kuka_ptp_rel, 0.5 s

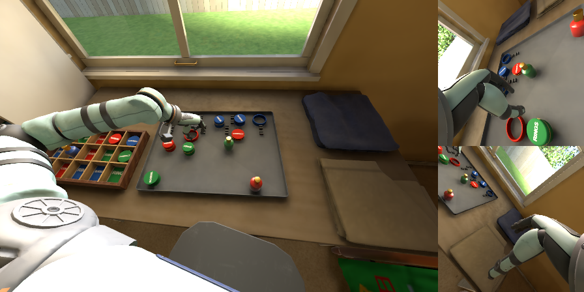R joints 88 147 -61 137 150 -67 10, 298 -363 342, -1 0 -100, 92 38 -1, 81, tips 13 -10 103, 18 89 104, 3 90 105. L joints 37 79 -32 128 85 -64 36, 442 236 120, 0 1 -100, -78 63 0, 20, tips 13 -17 104, 13 -62 105, 5 -36 62. Torso joints 200. Camera 157 26 548, 51 22 -83, 32 -95 -6

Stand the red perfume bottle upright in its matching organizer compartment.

R: PTP_REL {A1 0.06, A2 0.09, A3 0.04, A4 0.00, A5 0.11, A6 -0.08, A7 -0.02}
L: PTP_REL {A1 13.71, A2 -19.39, A3 -12.53, A4 6.43, A5 -9.47, A6 -21.67, A7 26.53}
L: GRIP(19.5)
